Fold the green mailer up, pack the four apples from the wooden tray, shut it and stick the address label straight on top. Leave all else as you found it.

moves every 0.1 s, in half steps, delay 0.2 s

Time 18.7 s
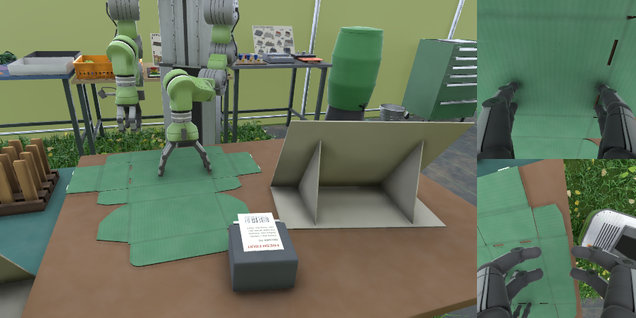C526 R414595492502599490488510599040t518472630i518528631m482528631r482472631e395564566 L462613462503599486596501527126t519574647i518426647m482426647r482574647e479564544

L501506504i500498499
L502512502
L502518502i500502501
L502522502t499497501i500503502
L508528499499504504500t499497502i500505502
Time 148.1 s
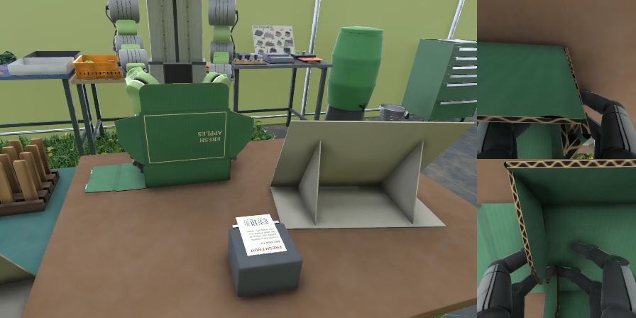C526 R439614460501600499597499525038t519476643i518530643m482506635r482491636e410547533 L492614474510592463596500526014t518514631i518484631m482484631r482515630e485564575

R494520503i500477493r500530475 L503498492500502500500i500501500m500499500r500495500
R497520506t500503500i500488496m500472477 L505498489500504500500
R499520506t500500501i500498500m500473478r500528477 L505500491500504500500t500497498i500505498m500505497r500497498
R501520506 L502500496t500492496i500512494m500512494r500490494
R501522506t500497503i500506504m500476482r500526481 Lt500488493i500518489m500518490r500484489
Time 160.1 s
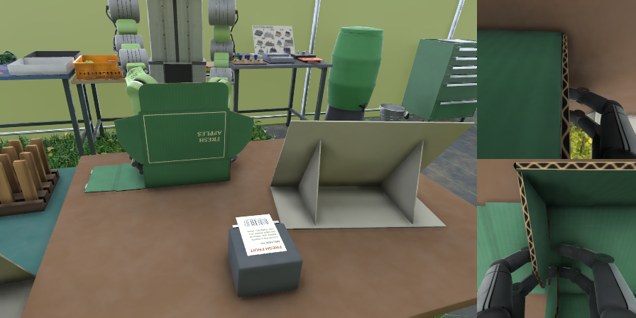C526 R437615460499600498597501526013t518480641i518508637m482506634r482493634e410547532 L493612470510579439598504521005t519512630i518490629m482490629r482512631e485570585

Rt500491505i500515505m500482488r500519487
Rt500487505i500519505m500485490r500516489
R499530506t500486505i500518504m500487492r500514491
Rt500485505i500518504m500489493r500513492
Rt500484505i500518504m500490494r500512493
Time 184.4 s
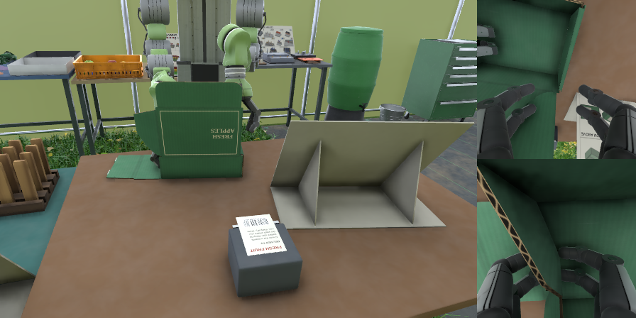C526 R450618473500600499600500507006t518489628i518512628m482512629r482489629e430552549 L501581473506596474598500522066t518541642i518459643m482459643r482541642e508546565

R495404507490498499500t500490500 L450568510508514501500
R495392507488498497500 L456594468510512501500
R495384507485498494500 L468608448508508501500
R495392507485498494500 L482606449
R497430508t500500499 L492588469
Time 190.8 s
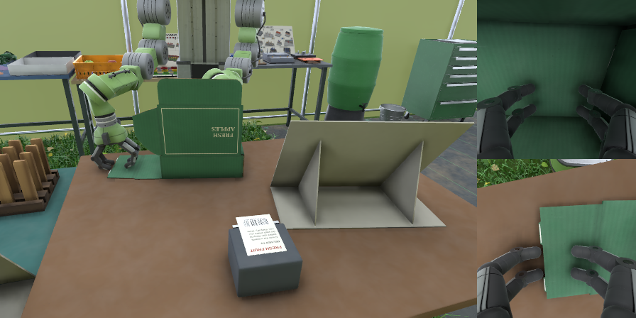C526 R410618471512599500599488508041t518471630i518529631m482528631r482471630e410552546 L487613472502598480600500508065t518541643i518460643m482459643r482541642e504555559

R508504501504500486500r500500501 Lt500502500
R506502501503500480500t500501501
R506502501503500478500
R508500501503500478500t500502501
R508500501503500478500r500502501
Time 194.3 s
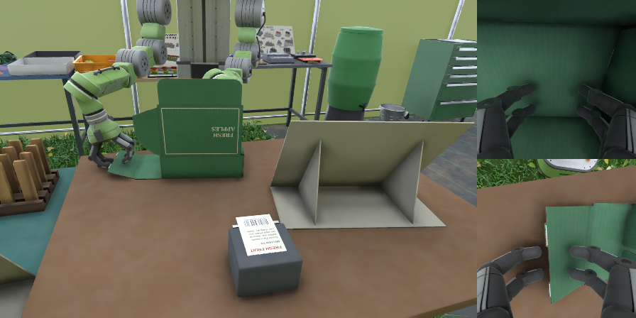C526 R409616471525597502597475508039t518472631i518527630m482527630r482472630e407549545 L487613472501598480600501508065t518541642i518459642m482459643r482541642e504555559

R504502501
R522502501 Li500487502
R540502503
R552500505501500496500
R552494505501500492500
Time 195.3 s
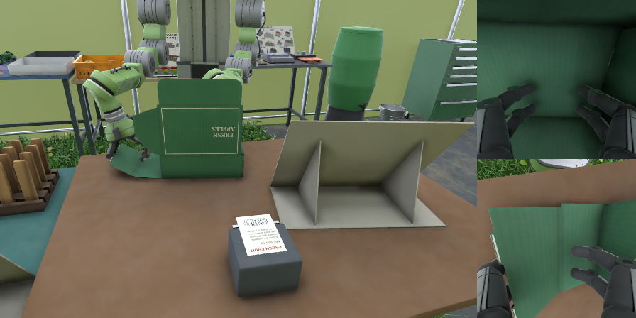C526 R423611472527596500596473508041t518471631i518528631m482529631r482471631e412549550 L487613472501598480600501508065t518541642i518459642m482459643r482541642e504555559

R562428504486500498500
R574438505486500498500
R584450507486500498500 Lt500505501
R590464507486500498500r500502500 Li500487502
R584480507486498498500r500501500
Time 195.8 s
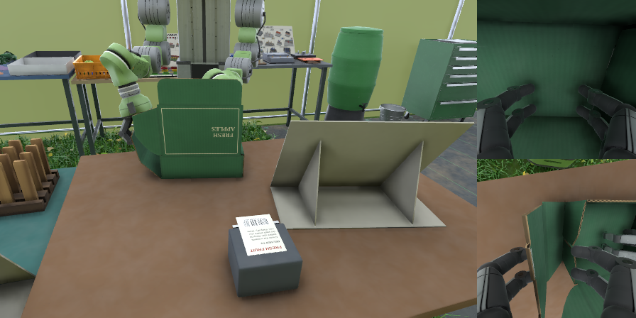C526 R440592473528595486596473512041t518471631i518528631m482529631r482471631e419547557 L487613472502598480600500508065t518541643i518459642m482459643r482541642e504555559

R554492503 Li500486502
hold
R502500498t500501499 L501530504
hold
R496496499t500501499
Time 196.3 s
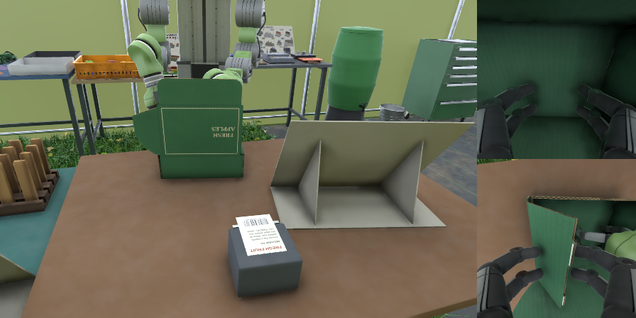C526 R452588474529594480595473514041t518471631i518528631m482529631r482472631e423548560 L488613472501598480600500508065t518540643i518459642m482459643r482541642e504555559

R474466497507500495500
R446438495513500492500t500501500 Lt500506501
R414442495515498490500
R389468498515498490500
R375488498513498490500
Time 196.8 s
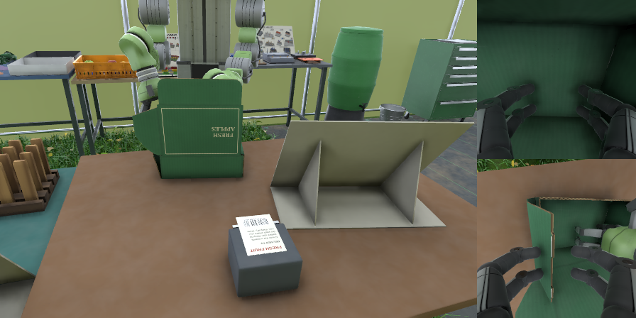C526 R442579474534593487594468513040t518472630i518528631m482529631r482472631e418541556 L488613472501598480600500508065t518540643i518459642m482459643r482541642e504555559

R373498498514498488500
R379520497514498486500t500499501
R388542494516500486500e435502457 Le501510508
R410572493516500486500
R435592492512500485500 Lt500506501
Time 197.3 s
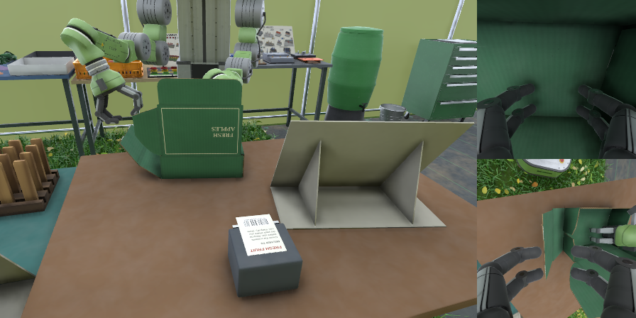C526 R411581474545589499589455509041t518472631i518528631m482529631r482472631e402535548 L487613472501598480600501508066t518541643i518459642m482459643r482541642e504555559

R462612495506500487500
R488616498501500492500
R524582501
R556534503498502500500 Lt500506502
R580490506
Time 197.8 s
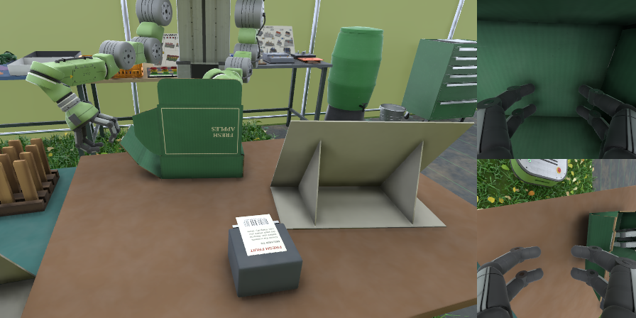C526 R403606474555583505583445507041t518471631i518528631m482529631r482472631e395545542 L487613472501598480600501508066t518541642i518459642m482459643r482541642e504555559

R588464505500500498500
R590456505500500498500
R588460505 Li500486502
R586468507 Lt500506501
R586478505
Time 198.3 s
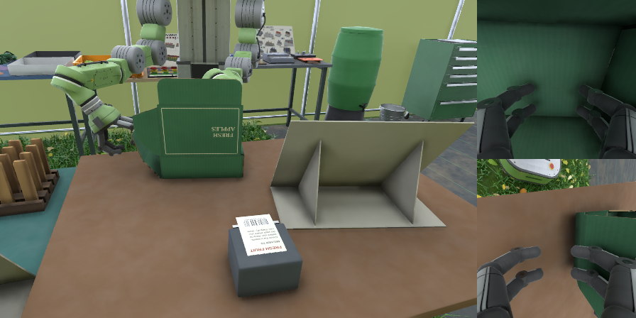C526 R422600475555583504583445506041t518471631i518528631m482529631r482472631e405546548 L487613472502598480600500509066t518541643i518459643m482459643r482541642e504554559

R580490504501500490500
R568498505502500484500
R542502503502500488500
R516502500
hold
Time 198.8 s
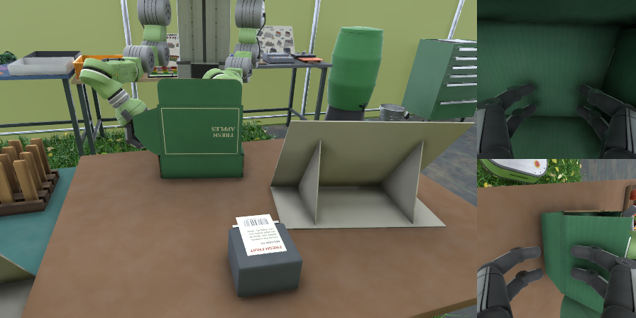C526 R442595477561579505579439506041t518471631i518528631m482529631r482472631e411547550 L487613472501598480600500508066t518541643i518459643m482459643r482541642e504555559

Ri500501500
hold
Li500485501
R502502498i500502500
R504502499
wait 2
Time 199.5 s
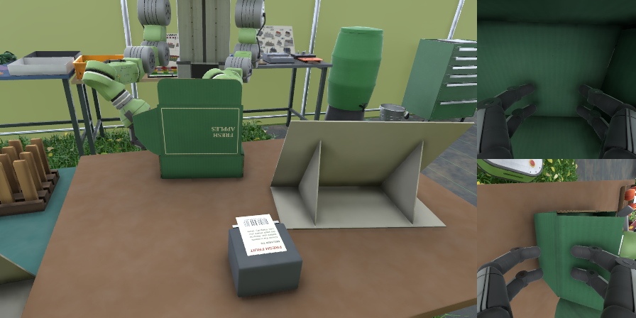C526 R442595477561579505579438506041t518471631i518528630m482528630r482472631e411547550 L487613472501598480600500509066t518541643i518458643m482459643r482541642e504555559

Li500486501
hold
R516506500 Li500487501
R538516503i500501501 Lt500505500
R546520504501500508500 Li500488502
R536518503499500524500
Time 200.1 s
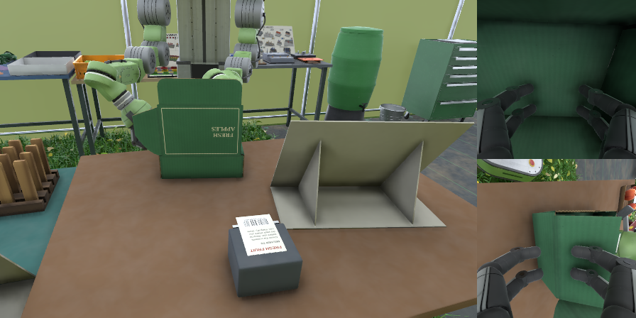C526 R446597477561579505579439506041t518471631i518528630m482527630r482472631e413547550 L487613472501598480600500509068t519542642i518458642m482459643r482541642e504555559

R524514501498500534500m500502502 Lt500504501i500488502
R514516500497500538500m500502502
R510516501498500532500m500502502 Li500489502
Rt500501500i500501501
Lt500504502
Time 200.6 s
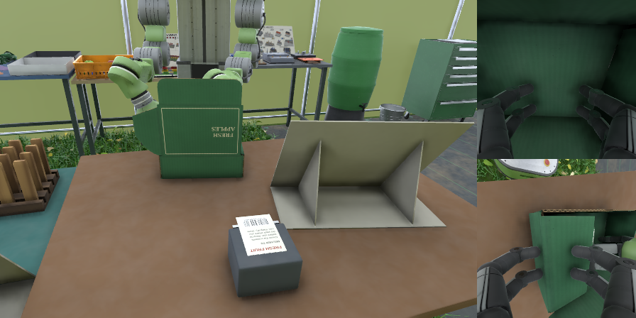C526 R450600477540592503591460507043t518470631i518529631m482528630r482471631e420548551 L487613472501598479600501509068t519541642i518458642m482459643r482541642e504555559

Rt500502499m500502501 Li500490502
hold
R502514500493500507500t500501500i500494500m500494500 Lt500504502
R500530500480500518500i500488500m500488500 Li500491502
R498538500469502524500i500496500m500490500 Lt500503501
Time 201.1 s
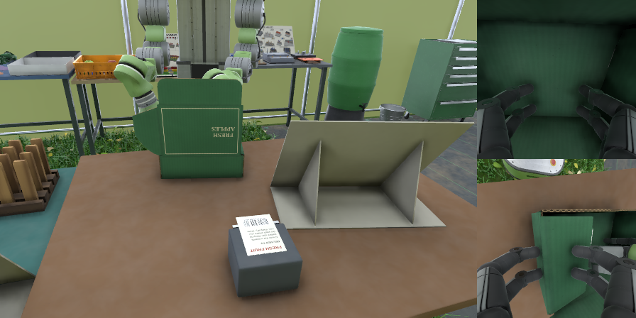C526 R450602477535594499593465509042t518471631i518529631m482527631r482471631e420548552 L487613472501598480600500509068t519541643i518457642m482459643r482541642e504555559

R494538497464504530500t500504499i500496498m500498498r500507498
R493534493464506530500r500506498 Li500492502
R493530489468508526500t500506499i500496498m500500498r500508498 Li500493502
R494526487473508521500t500504499
R493522491480506516500t500504499i500494498m500497499r500505499 Li500494503
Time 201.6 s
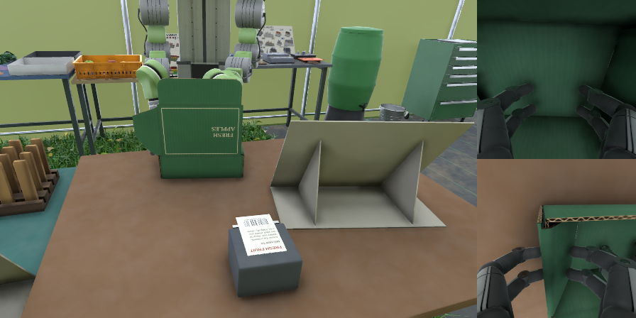C526 R448609475514595474599489511034t518475630i518525630m482522629r482477629e424560566 L487613472501598479600501509068t519541643i518457643m482459643r482541642e504555559

R495514495487502510500t500504499i500493498m500496499r500505499
Rt500504499i500492498m500495498r500506498 Lt499504502
Rt500504499i500492498m500494498r500506498 Li500494502
R500502498500500500500t500504499i500491498m500494498r500507498
Rt500504499i500490497r500507498 Li500495502
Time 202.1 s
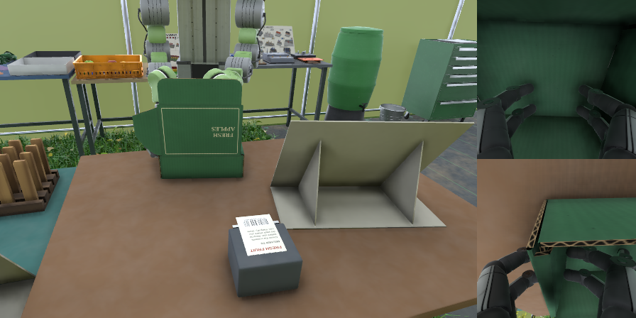C526 R447612474506593464600497509024t518481629i518521629m482516628r482482628e424564570 L487613472501598479600501509067t518541643i518457643m482459643r482541642e504555559

R499504496498500502500t500504499i500490497m500494498r500508497 Lt500504501
R497508496496502503500t500505498i500489496m500493497r500509496
R495514493495502505500m500492497r500510496 Li500495501
R493518491i500487495m500491496 Li500496501
R493520491t500506498r500511495
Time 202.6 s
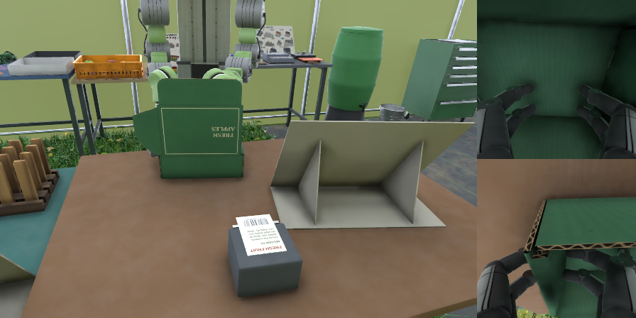C526 R447612474505592462600498508022t518482629i518520628m482516628r482482629e424564571 L487613472501598479600501509067t518541643i518458643m482459643r482541642e504555559

R493522491i500486496m500490496r500512495
R493524489t500507497i500485495r500513494 Lt500504500i500497501
Rm500489495
Rt500508496i500484494m500488494r500514493 L501534504i500498501
Lt501504501
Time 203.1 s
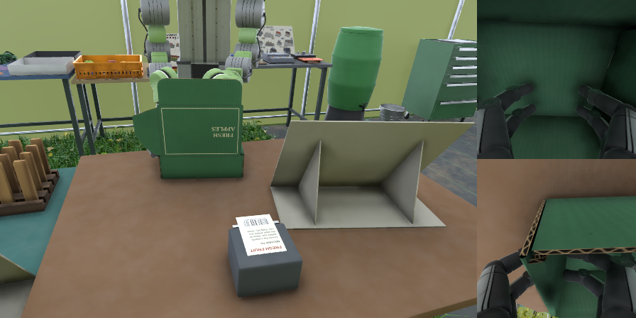C526 R447612473504592461600499508022t518482628i518520627m482516627r482482628e424565571 L487613472501598479600501509068t518541643i518457643m482459643r482541642e504555559

hold
Li500498501
Lt501503501
Rt500505499i500489497m500491498r500511495 Li500499501
Li500499502
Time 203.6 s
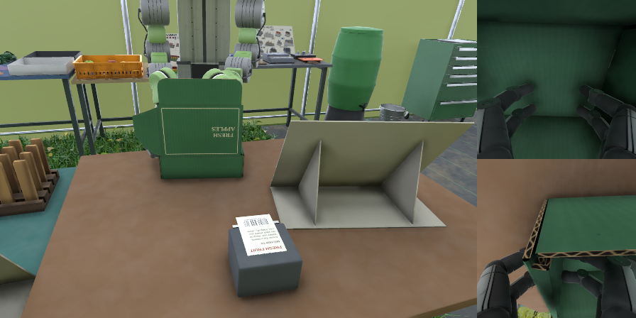C526 R446612473504592461600499508013t518485626i518514625m482513625r482485626e424565571 L487613472501598479600501509068t518542642i518458642m482459643r482541642e503555559

Rt500503500i500493499m500494500r500509497 Lt501502502
Ri500494499m500495500r500507498
Rt500504499i500491498m500492498r500510496 Lt500501502
Rt500505499i500490497m500491497r500511496
R499518494i500490496m500491496 L505534505t500501501
Li500500502
Ri500492497
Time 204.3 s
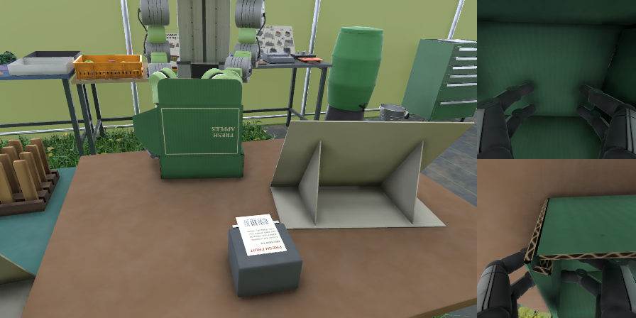C526 R446613473504592461600499508011t518486626i518513626m482512626r482486626e424565571 L487613472502598479600500509068t518542643i518458643m482459643r482541642e503555559

R502516496i500494498
Rr500508497
hold
Lt500500501i500501502
R504516497496500501500t500504498i500492496m500490495r500511495
R504518497482500500500t500505498i500491496
R506520499470500496500 Li500501501
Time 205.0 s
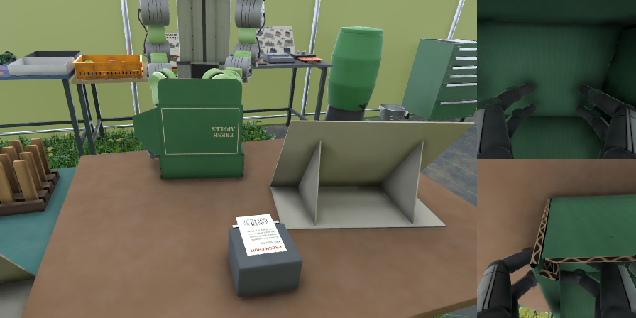C526 R445613473503592460600500508006t518488626i518510625m482510625r482488626e424565571 L487613472501598479600500509068t518542643i518458643m482459643r482541642e503555559

R504522501470500496500i500492497m500490494r500512495
R504520502478500499500 L505532505
Rm500490493 Lt500499500i500502501
R504522501494500499500m500491494r500512493
Ri500492496
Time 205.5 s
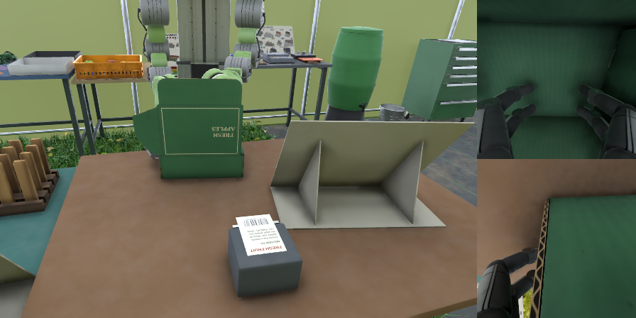C526 R446613472504582443600500508006t518488626i518509625m482510626r482488627e422570580 L487613472502598479600500509068t518542643i518458642m482459643r482541642e503555559

hold
Lt501499501i500503502
R504516501t500503499i500495498m500494497r500508496
R502506502498500500500t500501500i500499500m500499500r500502500
R499494504502500500500t500499500i500501500m500501500r500499500
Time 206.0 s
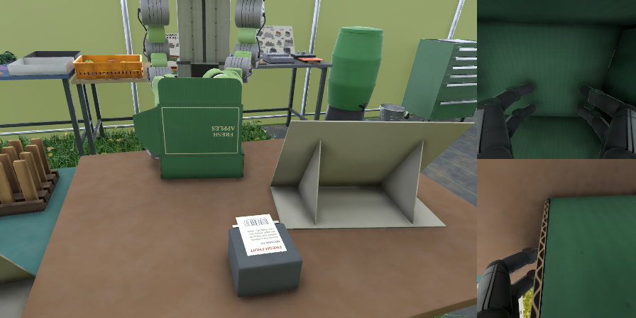C526 R446613472505583444600500508006t518488626i518509625m482510626r482488627e422570580 L487613472501598479600500509068t519542642i518458642m482459643r482541642e504555559

R499482506502500500500t500498500i500502500m500502500r500498500 Lt500498501
R501462508506500501500t500497500m500502500r500498500 Li500504502
R501434506516500500500t500497500i500502500m500503500r500497500 L505530507
R499410504526504499500t500492501i500509502m500509501r500492501
R494390499531508496500t500487503i500516504m500516503r500486502 Li500505502
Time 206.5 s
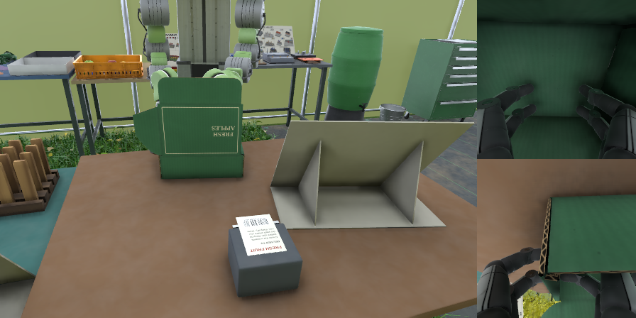C526 R445606474504587450600500508011t518485626i518512625m482512627r482485628e423567578 L487613472501598479600501509068t519541643i518458643m482459643r482541642e504555559

R479392493530514490500t500484506i500521509m500520507r500481508
R447414487526522483500t500485511i500522516m500519513r500479515 Lt500498501
R411446483525528477500t500487513r500486512
R382476477522532471500t500492509m500509508 Li500506501
R375492466518532472500r500498502
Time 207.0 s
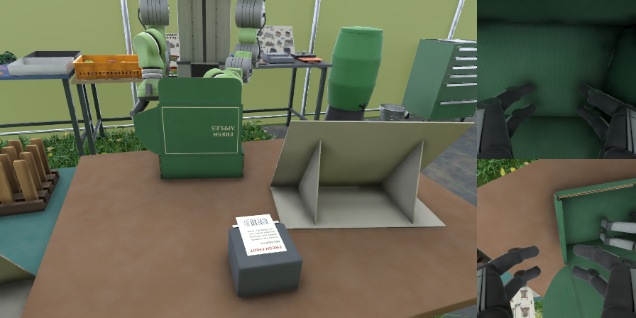C526 R432583473511595473598485488062t518462640i518540642m482537640r482460642e421550563 L487613472501598479600501509067t518541643i518458643m482459643r482541642e504555559

R392500446513526477500t500497502i500501500
R419500421508518487500t500499501m500501501 Li500506501
R457504398503510494500t500500499 L505530505
R488504386t500500499 Li500506501
R510504386 Lt500497500
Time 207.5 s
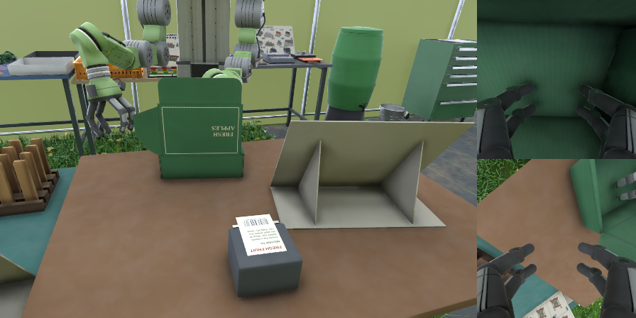C526 R411583457522595479591472470066t518459643i518541643m482541643r482459643e408539545 L487613472502598479600500509067t518542643i518458643m482459643r482541642e504555559

R525502398
R541502418 Lt500496500
R553502444 Lt500496501
R562502474e531508482 L505528507t500495501i500506502e501512506
R564500500e534534504
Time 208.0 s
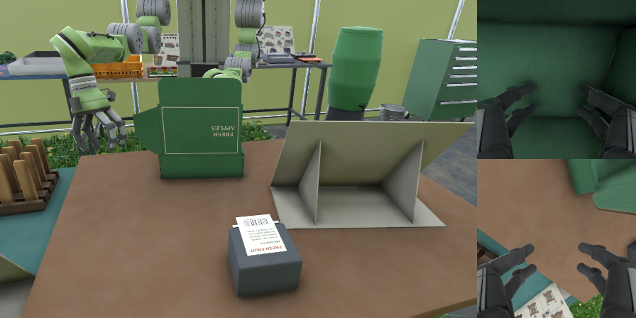C526 R417584434522595479591472470066t518459642i518541643m482541643r482459643e410524524 L487613471501598480600500509068t519542643i518458642m482459643r482541642e504555559

R557502525
R537500545498502502500 Li500507501
R505504571498506502500 Lt500495500
R479502588496510501500
R468502597496512501500
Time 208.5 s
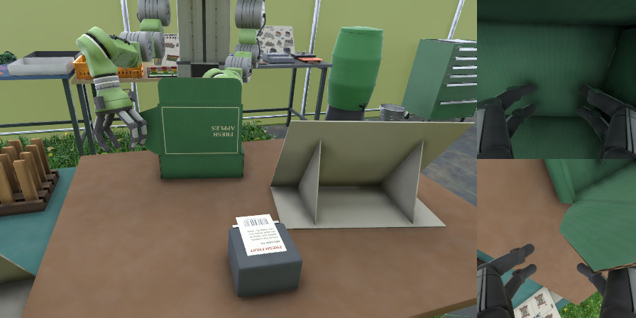C526 R426583445519595475591473468066t518459642i518541643m482541643r482459643e415536533 L487613472501598480600501509067t518542643i518458643m482459643r482541642e504554559

R480502594497514508500
R501504591496516518500
R527500570497510526500 Lt500494500
R551494543502500529500 Li500507501
R571486513506486529500
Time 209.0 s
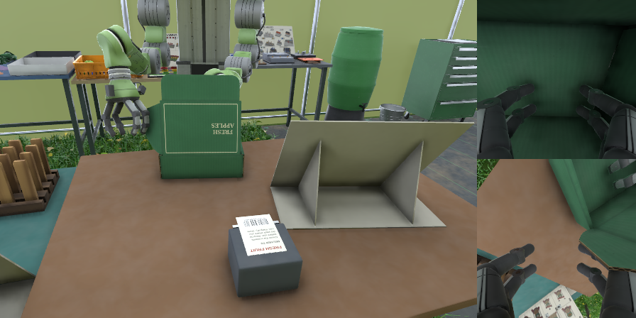C526 R425583466504595469589483458065t518459642i518540643m482541643r482459643e418550557 L487613472501598479600500509067t518542643i518459643m482459643r482541642e504554559

R582482492509476527500
R575484479507470521500 Lt500493500
R564492474505470511500 Li500508501
R554500475502472502500
R548502474500476500500
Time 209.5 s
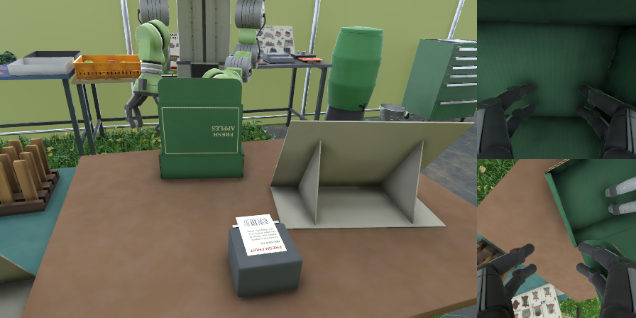C526 R440580464493596473597500476066t518459642i518541643m482539643r482459643e428544551 L487613472501598479600501509067t518542643i518458643m482459643r482541642e503554559

R539504475498482500500m500504500
R531504478498486500500m500505500 Lt500492499
R523506479500492500500
R517506478504494501500m500505500
R508506497
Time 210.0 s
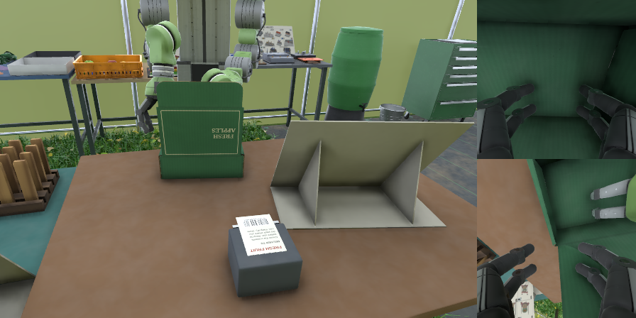C526 R450580458498596473600500491066t518459642i518541643m482539642r482459643e432542546 L487613472501598479600501509065t518540642i518459643m482459643r482541642e504554559

R503504527m500506500
R500502534 Lt500495500
R500500518 Lt501496501
hold
L505530505t501497501i500509500
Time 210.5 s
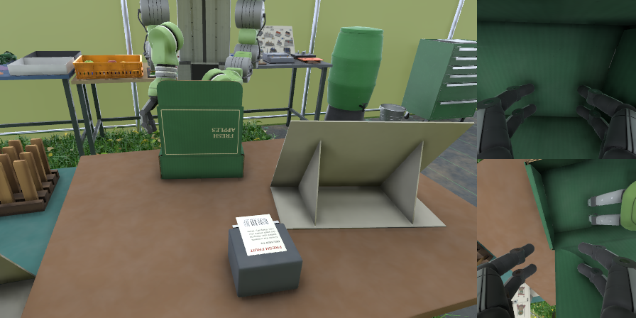C526 R451581462498596474600500493066t518459642i518541643m482543642r482459643e432543549 L487613472501598479600501509065t518539642i518458643m482459643r482541642e504554559

Rm500501501
R500502500 L505530507
R489502527500498500500m500500501 L503522504t500498501
R473500567498494500500m500499500 L502510502500500500500
R460496594498490500500 L500498500t500499501
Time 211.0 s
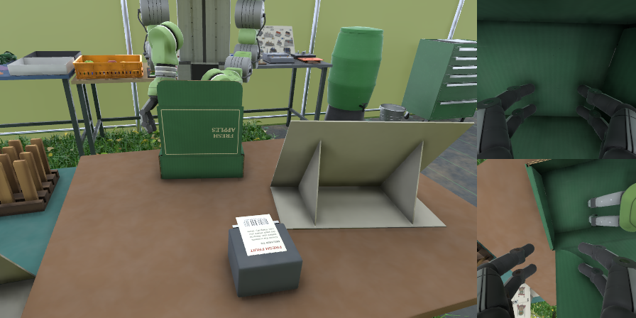C526 R450581464498597474600500493066t518459642i518541643m482544643r482459643e431544550 L487613471501598480600500509063t519539642i518460642m482459643r482541642e503554559

R455494599498490500500m500498500 L500484502t499499501
R437492567498498502500 L500456502t499500500i500501500
R414492523498506502500 L500426502t500502499i500495500
R396490493496512501500 L500404500i500493500
R391492482496512501500 L500390500t500502499
